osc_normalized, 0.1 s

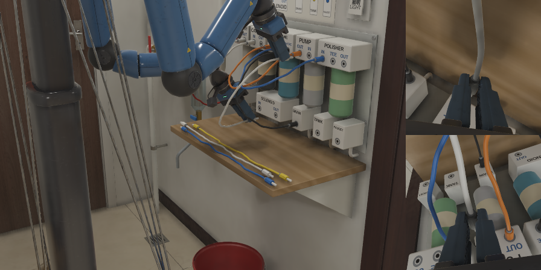R 500 -134 314, 50 2 -87, 10 99 8, 13. L 502 28 83, 52 -26 -81, -7 94 -34, 13. Base. Camera -398 -1253 590, 46 82 -34, 87 -50 -2

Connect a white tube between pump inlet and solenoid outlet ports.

[0.076, 0.015, -0.008, 0.007, 0.007, 0.040, 1.00, 0.067, -0.019, 0.006, 0.003, 0.016, -0.043, 1.00, 0.000, 0.000, 0.000]
